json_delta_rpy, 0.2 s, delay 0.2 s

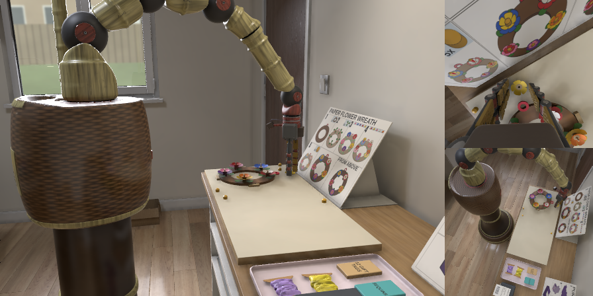R 733 -36 48, 0 0 -100, -68 -73 0, 48. Base. Camera -34 -1180 445, 38 90 -22, 92 -39 -2

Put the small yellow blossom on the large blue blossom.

{"arm": {"grip": 0.24}}
